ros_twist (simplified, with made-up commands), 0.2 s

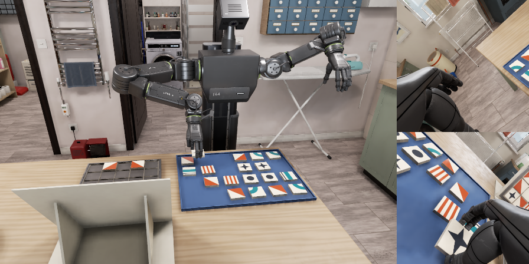R 398 -182 916, -1 0 -100, 100 -3 -1, 46, tips 12 10 105, 20 68 105, 5 68 105, -8 34 49, -18 34 44. L 417 324 1187, 0 0 -100, -100 -1 0, 81, tips 13 10 103, 18 -89 104, 3 -90 105, -11 -90 102, -24 -88 86. Base. Camera 1355 -296 1475, -89 11 -44, 12 99 0

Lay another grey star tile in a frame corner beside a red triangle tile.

right_twist: {linear: {x: 0.054, y: -0.250, z: 0.025}, angular: {x: 0.00, y: 0.00, z: 0.02}}
right_gripper: {position: 0.031}
right_thumb: {thumb_x: 0.000, thumb_y: 0.000, thumb_z: 0.000}
right_index: {index_x: 0.000, index_y: 0.000, index_z: 0.000}
right_middle: {middle_x: 0.000, middle_y: 0.000, middle_z: 0.000}
right_ring: {ring_x: 0.000, ring_y: 0.002, ring_z: -0.007}
right_little: {little_x: 0.000, little_y: 0.000, little_z: 0.000}
left_twist: {linear: {x: -0.001, y: -0.002, z: 0.001}, angular: {x: 0.00, y: 0.00, z: 0.00}}
left_gripper: {position: 0.081}
left_thumb: {thumb_x: 0.000, thumb_y: 0.000, thumb_z: 0.000}
left_index: {index_x: 0.000, index_y: 0.000, index_z: 0.000}
left_middle: {middle_x: 0.000, middle_y: 0.000, middle_z: 0.000}
left_ring: {ring_x: 0.000, ring_y: 0.000, ring_z: 0.000}
left_little: {little_x: 0.000, little_y: 0.000, little_z: 0.000}
cmd_vel: {linear: {x: 0.000, y: 0.000}, angular: {z: 0.00}}
